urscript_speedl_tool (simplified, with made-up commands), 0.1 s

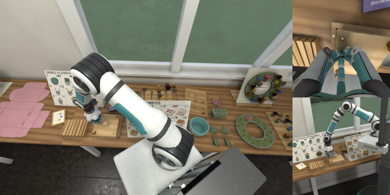R -355 862 403, 0 100 0, 65 0 -76, 7, tips 0 -10 144, 13 -4 144, 10 11 145, -6 8 146, -11 -4 146. Base. Camera 943, 0 82 58, 100 0 0

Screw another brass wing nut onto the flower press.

speedl(in_tool([0.000, 0.000, 0.000, 0.00, 0.00, 0.00]), a=5)
rq_move(218)
set_thumb([0.000, 0.000, 0.000])
set_index([0.013, -0.003, 0.004])
set_middle([0.000, 0.000, 0.000])
set_ring([0.000, 0.000, 0.000])
set_little([0.000, 0.000, 0.000])
set_base([0.000, 0.000, 0.00])
